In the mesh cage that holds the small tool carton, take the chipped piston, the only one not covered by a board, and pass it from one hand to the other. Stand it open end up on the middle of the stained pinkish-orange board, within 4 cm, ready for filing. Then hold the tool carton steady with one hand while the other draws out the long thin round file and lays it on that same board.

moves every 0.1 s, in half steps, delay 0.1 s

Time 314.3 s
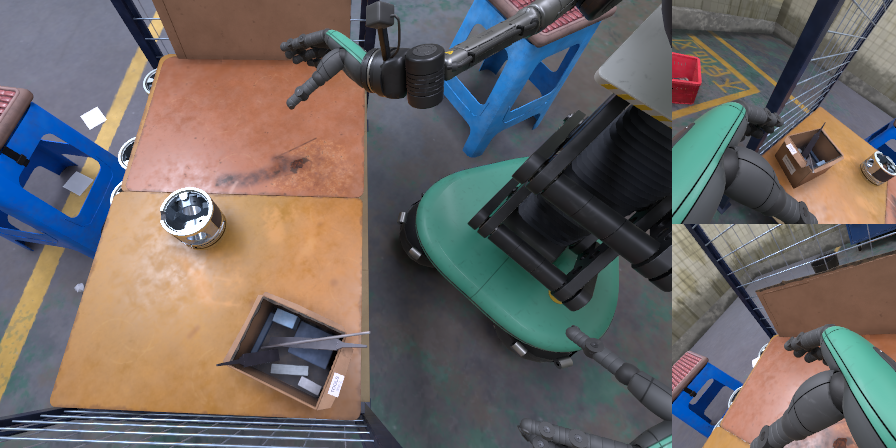C568 R481606357410542487487502599096t515488623i521606624m504606625r487607622l472604602e598584383 L561604244429548551559501581096t515512623i521394624m504394625r487393622l472396602e694581256

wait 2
Ri501500500r500489501l500498501
Ri502500500m501500500r500458494l502476507
Ri502500500m502500500r502437467l506446496
Rm502500500r503450448l507439468
Rl505462455
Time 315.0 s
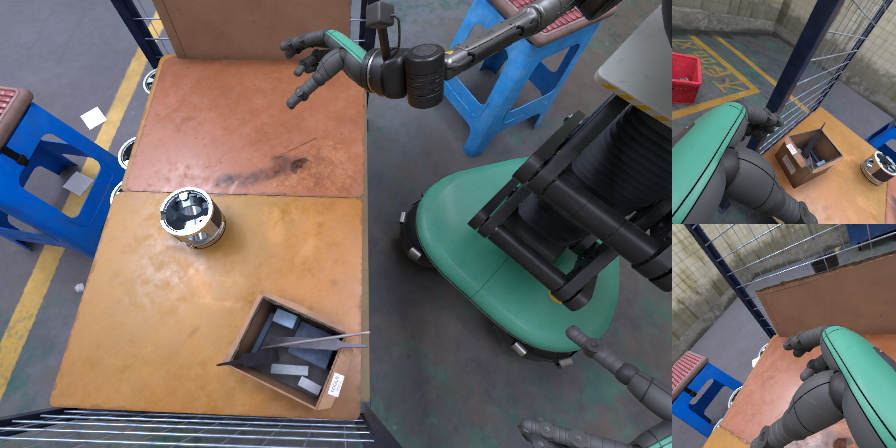C568 R481606357410542487487502599096t515488623i523605624m505606625r488562613l474576609e598584383 L561604244429548551559501581096t515512623i521394624m504394625r487393622l472396602e693581256

Rl501489465
Rl500500486
Rr500501495l500501494
hold
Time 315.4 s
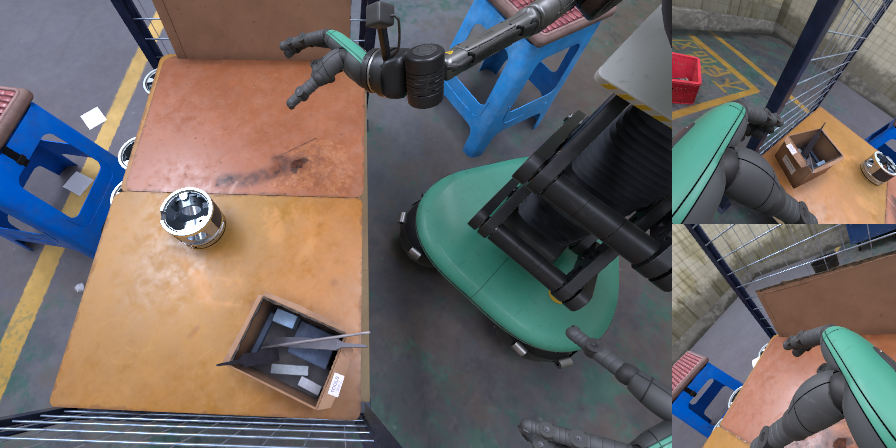C568 R481606357410542487487502599096t515488623i523606624m506606625r490539571l478538563e598584383 L561604244429548551559501581096t515512623i521394624m504394625r487393622l472396602e693581256

Rr500500498 Li501500500r500511501l500502501
Rr500500499 Li502500500m501500500r500542494l502524507
Li502500500m502500500r502563467l506554496
Lr503550448l507561468
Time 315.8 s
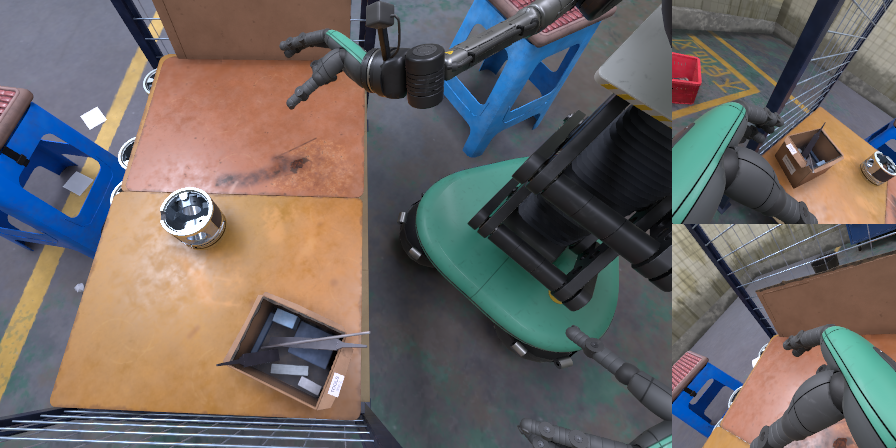C568 R481606357410542487487502599096t515488623i523606624m506606625r490540567l479539560e598584383 L561604244429548551559501581096t515512623i522395624m504394625r487410622l472403606e693581256

Ll505538455
Ll501511465
Ll500500486
Lr500500498l500498495
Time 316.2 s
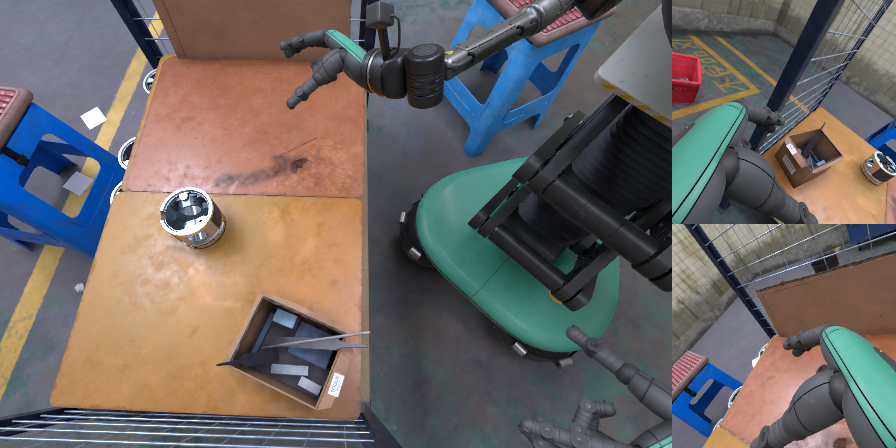C568 R481606357410542487487502599096t515488623i523606624m506606625r490540566l479539560e598584383 L561604244429548551559501581096t515512623i523394624m506394625r490460571l479462566e694581256

R500506500e486498518 L500506500r500499496l501499497
R501520502e463498548 L500520500e498520507
R501536502501500497500e462510546 L500536500502500499500r500500498e496538512
R500546500e480528520 L500548500r500500499l500500499e497548514
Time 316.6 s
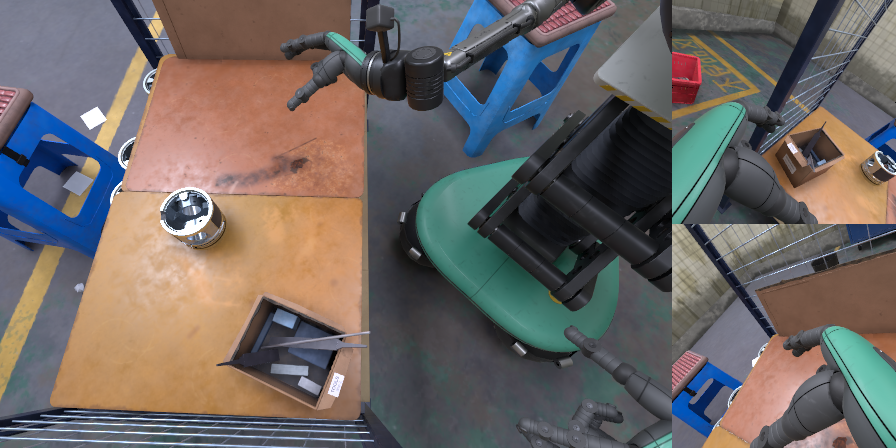C568 R481607357410541487487502599096t515488623i523606624m506606625r490540566l479539560e595584388 L561605244429548551559501581096t515512623i523394624m506394625r490460568l479461561e693582256

R499546498e494536502 L499550498e498548511
R500548500e500536496 L500546500500500500500e497546510
R500542500e502534495 L500540500e497544510
R500532500e501532497 L500540500e496546512
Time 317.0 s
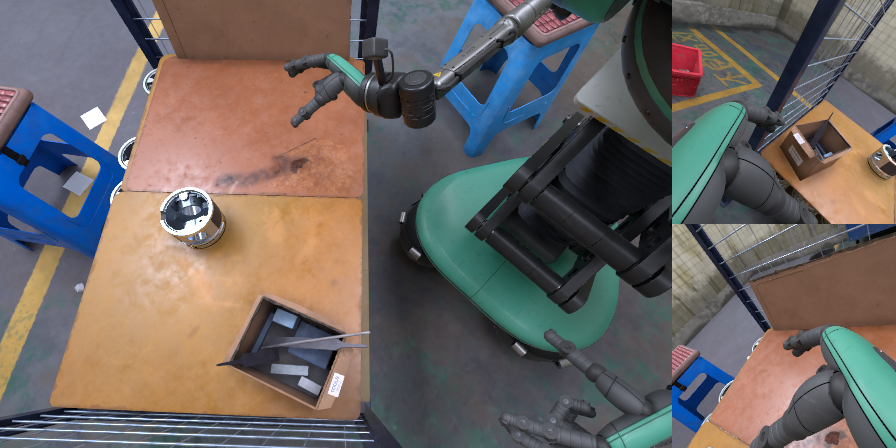C568 R481618357410543488487501599096t515488623i523606624m506606625r490540566l479539560e592590390 L561617244429548552559500581096t515512623i523394624m506394625r490460566l479461560e693593259

R500518500499500503500e501526502 L500534500502500499500e497540508
R498504501
hold
hold
